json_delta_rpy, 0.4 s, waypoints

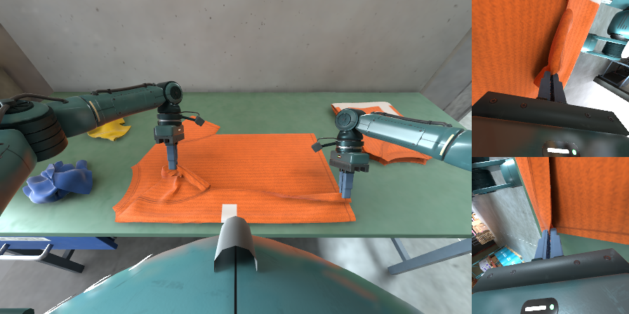R 386 -316 844, -66 1 -75, 75 -1 -66, 4. L 467 191 876, -58 1 -81, -81 1 58, 3. Base. Head 0 48. Camera 108 0 1310, 67 0 -74, 0 -100 0

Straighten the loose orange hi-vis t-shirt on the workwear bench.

{"right": {"position": {"x": 5.3, "y": -0.1, "z": -17.2}, "rotation": {"roll": 0.1, "pitch": 2.8, "yaw": 0.0}, "grip": 0.00}, "left": {"position": {"x": 12.3, "y": -0.2, "z": -42.1}, "rotation": {"roll": 0.0, "pitch": 0.0, "yaw": -0.1}, "grip": 0.00}, "base": {"forward": -0.1, "left": 0.0, "turn_left": 0.0}}
